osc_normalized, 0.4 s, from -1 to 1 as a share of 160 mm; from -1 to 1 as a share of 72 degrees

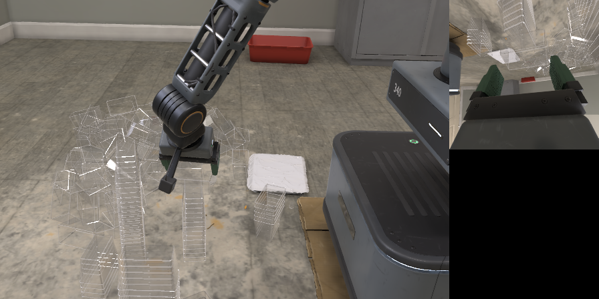R 557 -81 236, -7 -55 -83, 99 -12 0, 86. Camera 491 752 681, 0 -90 -44, -100 -1 2

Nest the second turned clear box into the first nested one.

[-0.131, -0.174, -0.009, 0.375, -0.047, -0.028, 0.40]
